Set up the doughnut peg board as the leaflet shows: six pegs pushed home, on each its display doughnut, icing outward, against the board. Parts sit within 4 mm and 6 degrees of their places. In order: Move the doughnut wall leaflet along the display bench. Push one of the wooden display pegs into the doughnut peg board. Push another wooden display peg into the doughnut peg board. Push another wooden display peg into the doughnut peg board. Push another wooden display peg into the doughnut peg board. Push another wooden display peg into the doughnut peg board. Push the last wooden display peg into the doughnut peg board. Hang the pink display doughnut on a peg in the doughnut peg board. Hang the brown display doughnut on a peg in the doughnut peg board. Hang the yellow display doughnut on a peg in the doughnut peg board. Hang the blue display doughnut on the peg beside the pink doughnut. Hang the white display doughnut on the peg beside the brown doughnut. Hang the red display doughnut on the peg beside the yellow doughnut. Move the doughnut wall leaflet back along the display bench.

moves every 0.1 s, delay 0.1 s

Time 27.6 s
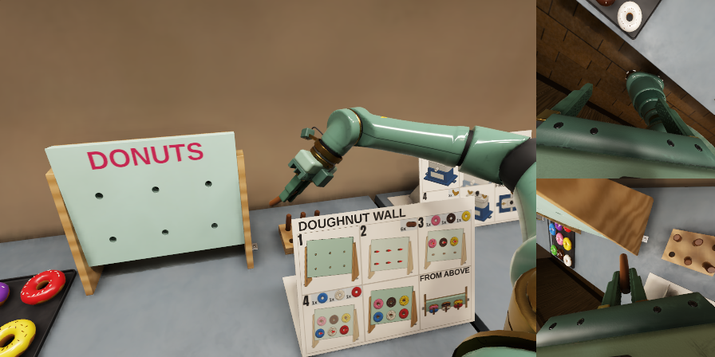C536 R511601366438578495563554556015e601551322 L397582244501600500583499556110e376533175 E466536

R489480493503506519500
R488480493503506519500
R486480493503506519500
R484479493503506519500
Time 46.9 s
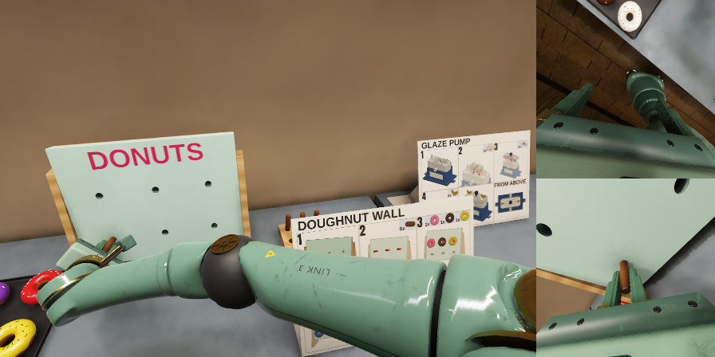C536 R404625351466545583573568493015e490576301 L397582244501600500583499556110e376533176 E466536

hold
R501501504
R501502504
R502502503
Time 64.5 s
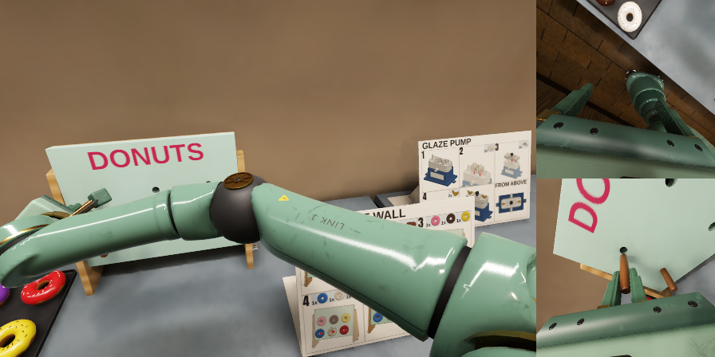C536 R403595350464544583573568495015e494560313 L397582244501600500583499556110e376533176 E466536

R504499502501501500500
R502500504
R500501504
R499501505
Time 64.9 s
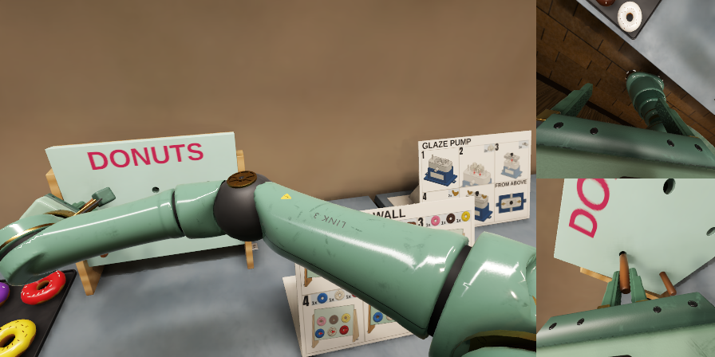C536 R404595351465543584573568496015e495560314 L397582244501600500583499556110e376533175 E466536

R499501505
R500500505
R500500505
R499501505
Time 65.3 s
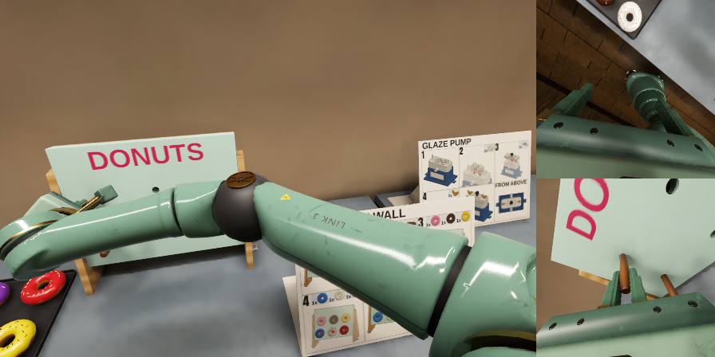C536 R404596353465543583573568496015e494560314 L397582244501600500583499556110e376533175 E466536

R500501506
R500501506
R500501506
R500501506
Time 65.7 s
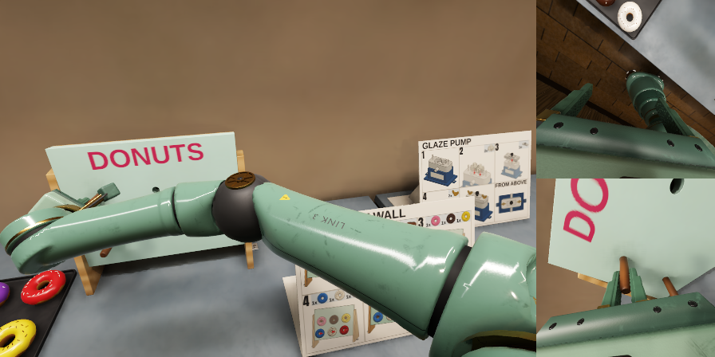C536 R403596356465543583573568496015e494560313 L397582244501600500583499556110e376533175 E466536

R500501505
R500500505
R500500506
R500501506
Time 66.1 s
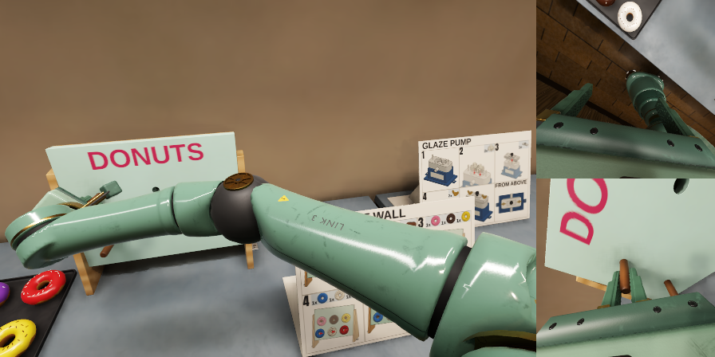C536 R403597358465543583573568496015e494560313 L397582244501600500583499556110e376533175 E466536

R500501506
R500501506
hold
R500500501500500500500
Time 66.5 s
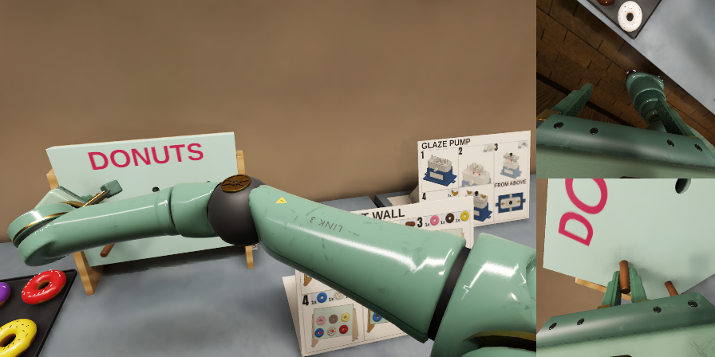C536 R403597359465543583573568495015e493560312 L397582244501600500583499556110e376533176 E466536

hold
hold
R501500502
hold
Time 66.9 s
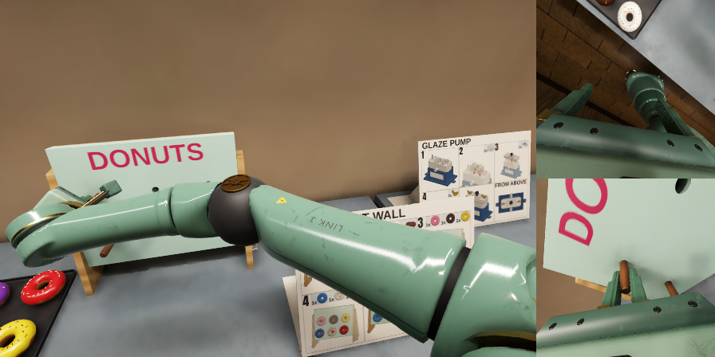C536 R403597359465543583573568495015e493560312 L397582244501600500583499556110e376533176 E466536

hold
R501499502500500501519
R501499501
R501499499500500500500
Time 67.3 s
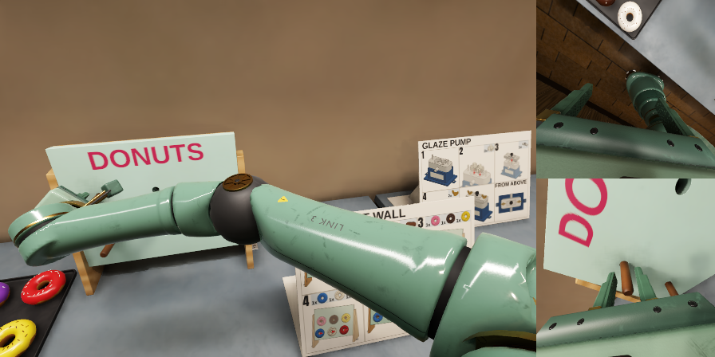C536 R403597359465543583573569496034e494560313 L397582244501600500583499556110e376533175 E466536

R501498496
R503495488
R507492480
R512492479499498499500
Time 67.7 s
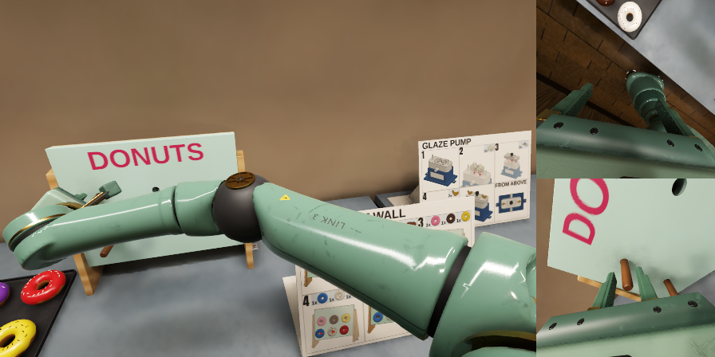C536 R404596355465543583573568496034e494560313 L397582244501600500583499556110e376533175 E466536

R517494483498497497500
R525497490497494495500
R533501495495491493500
R540504501493489491500e543492532
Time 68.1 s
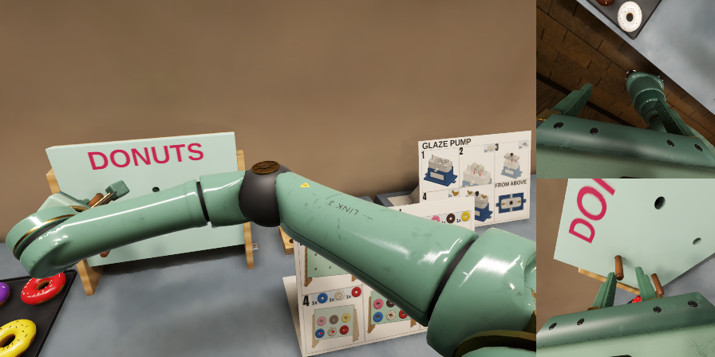C536 R412594349461548579577564499034e502560321 L397582244501600500583499556110e376533176 E466536

R545505504492488489500
R547506506492487489500
R548507507492487489500
R550508509492487488500
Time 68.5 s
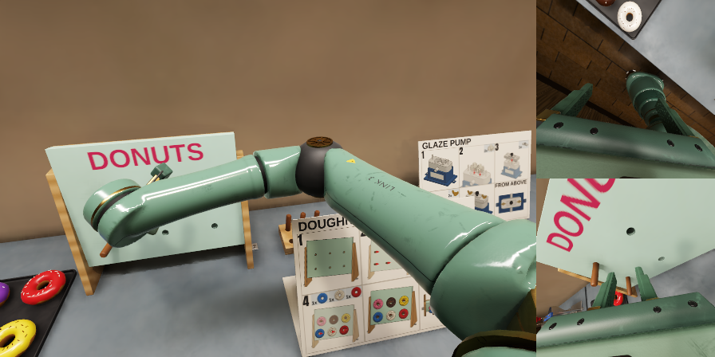C536 R431597351457562565585552507034e521557333 L397582244501600500583499556110e376533175 E466536

R551509509491488488500
R553509509491488488500
R554509509491487488500
R554510510491487488500
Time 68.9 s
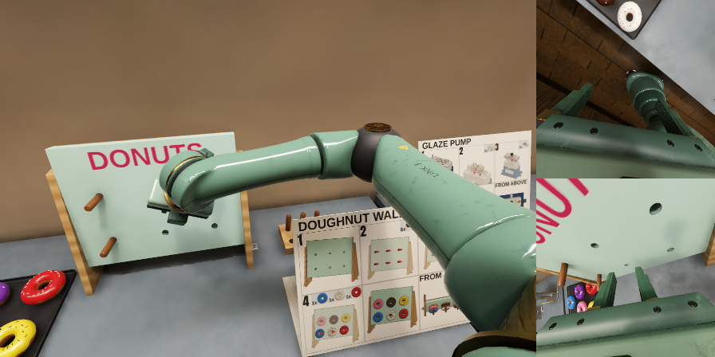C536 R453601354459577549591538517034e544554339 L397582244501600500583499556110e376533175 E466536

R555510510491488488500
R554511511491488488500
R552511511491488488500
R551512513491488488500
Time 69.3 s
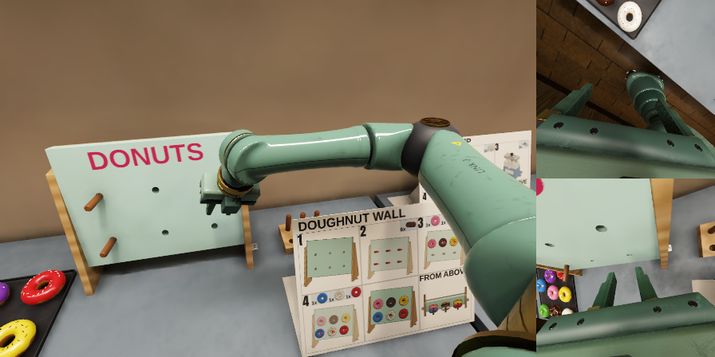C536 R475606359466588532592525529034e564551339 L397582244501600500583499556110e376533175 E466536

R550513516491488488500
R546515519491488488500
R542515521491488487500e507497498
R538516525491488487500e500498500
